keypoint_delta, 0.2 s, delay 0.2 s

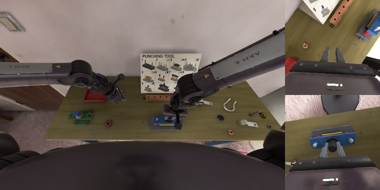R 155 531 187, 0 100 0, -100 0 5, 25. L -110 499 303, 37 90 21, 49 0 -87, 22. Base. Head 0 57. Camera 652, 0 84 54, 100 0 0

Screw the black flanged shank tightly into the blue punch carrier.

R500500501474501498524501500 L500500500 B500500500 E501499
